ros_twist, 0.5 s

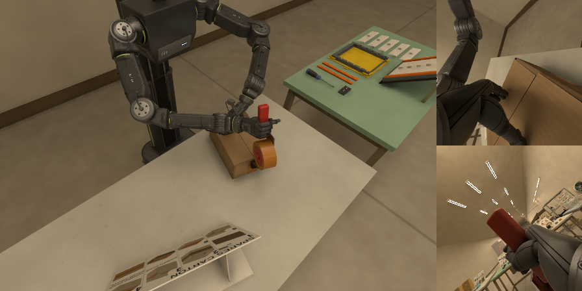R 716 -58 306, 57 82 11, 74 -57 36, 0, tips 16 51 90, 17 54 107, 4 25 71, -8 23 72, -17 32 77. L 537 -29 112, 38 -19 -90, 41 91 -2, 80, tips 8 6 104, 14 -87 105, 3 -85 106, -10 -87 102, -23 -86 87. Base. Camera 955 -636 893, -40 48 -78, 73 68 4

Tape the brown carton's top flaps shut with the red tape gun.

right_twist: {linear: {x: -0.084, y: 0.038, z: 0.044}, angular: {x: -0.17, y: -0.30, z: 0.08}}
right_gripper: {position: 0.000}
right_thumb: {thumb_x: 0.000, thumb_y: 0.000, thumb_z: 0.000}
right_index: {index_x: 0.000, index_y: 0.000, index_z: 0.000}
right_middle: {middle_x: 0.000, middle_y: 0.000, middle_z: 0.000}
right_ring: {ring_x: 0.000, ring_y: 0.000, ring_z: 0.000}
right_little: {little_x: 0.000, little_y: 0.000, little_z: 0.000}
left_twist: {linear: {x: 0.000, y: 0.000, z: 0.000}, angular: {x: 0.00, y: 0.00, z: 0.00}}
left_gripper: {position: 0.079}
left_thumb: {thumb_x: 0.000, thumb_y: 0.002, thumb_z: 0.000}
left_index: {index_x: 0.002, index_y: -0.001, index_z: 0.000}
left_middle: {middle_x: 0.000, middle_y: 0.000, middle_z: 0.000}
left_ring: {ring_x: 0.000, ring_y: 0.000, ring_z: 0.000}
left_little: {little_x: 0.000, little_y: 0.000, little_z: 0.000}
cmd_vel: {linear: {x: 0.000, y: 0.000}, angular: {z: 0.000}}
